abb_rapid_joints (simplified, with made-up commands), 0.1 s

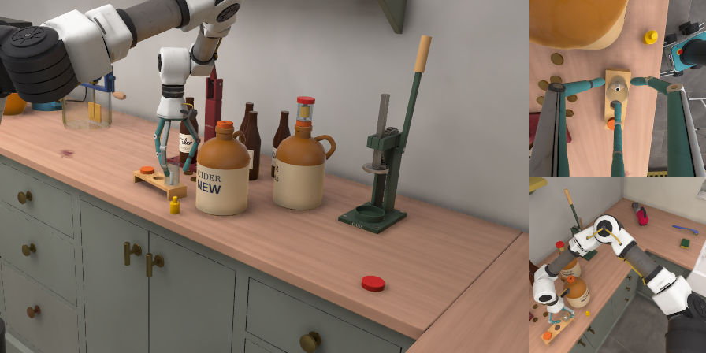R joints -62 147 35 88 -60 55 89, 563 -202 83, 0 0 -100, -57 82 0, 58, tips 0 -35 200, 30 18 199, -30 18 199. Torso joints 463. Camera -819 -858 598, 91 26 -33, 29 -95 7
MoveAbsJ [-62.1,147.0,34.8,87.6,-60.3,55.5,88.9], v10, fine, tool0;
g_MoveTo 57.6;
Set_thumb [0.0,-35.3,199.6];
Set_index [30.5,17.7,199.4];
Set_middle [-30.2,17.8,199.2];
Set_torso [462.9];

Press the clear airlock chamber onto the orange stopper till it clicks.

g_MoveTo 50.8;
Set_thumb [0.0,-29.3,199.6];
Set_index [26.0,15.2,199.4];
Set_middle [-25.7,15.3,199.2];
